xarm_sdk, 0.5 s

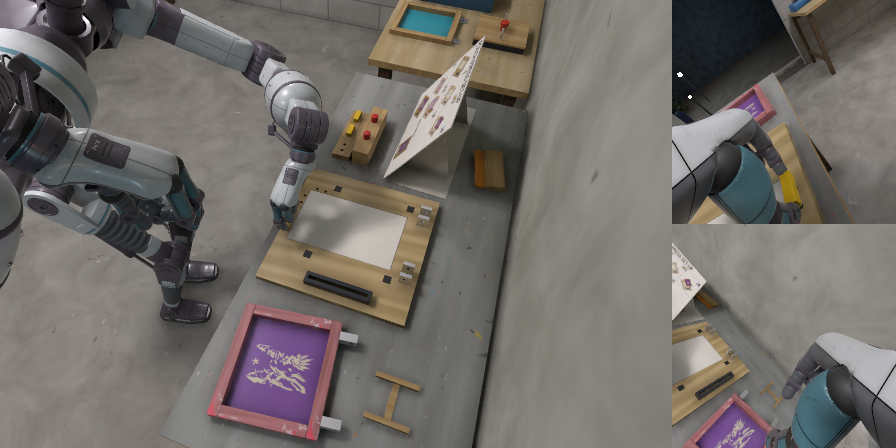R 442 -534 518, 0 0 -100, 100 0 0, 26, tips 22 26 153, 22 90 155, 9 54 93. L 545 -199 59, 0 -5 -100, 32 95 -5, 22, tips 22 -29 153, 23 -88 154, 9 -55 79. Base. Camera 672 -872 997, 0 57 -82, 100 0 0
right.set_servo_cartesian([441.8, -534.4, 518.2, 180.0, -0.1, 90.0])
right.set_gripper_position(186)
right.move_thumb(21.6, 25.8, 153.0)
right.move_index(22.2, 90.1, 154.6)
right.move_middle(8.8, 54.2, 93.0)
left.set_servo_cartesian([545.0, -199.4, 58.7, -177.0, 0.8, 161.6])
left.set_gripper_position(154)
left.move_thumb(21.6, -29.3, 152.8)
left.move_index(22.7, -87.7, 154.5)
left.move_middle(8.7, -54.9, 78.8)
base.move(0.0, 0.0, 0.0)

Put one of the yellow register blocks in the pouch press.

right.set_servo_cartesian([441.5, -534.7, 518.4, 180.0, -0.1, 90.0])
right.set_gripper_position(187)
right.move_thumb(21.8, 25.7, 153.7)
right.move_index(22.2, 90.4, 154.7)
right.move_middle(8.7, 54.2, 93.2)
left.set_servo_cartesian([547.2, -200.6, 50.3, -176.4, 0.7, 161.9])
left.set_gripper_position(44)
left.move_thumb(23.4, -47.7, 148.3)
left.move_index(25.2, -68.9, 150.3)
left.move_middle(8.7, -54.9, 78.6)
base.move(0.1, 0.2, 0.0)
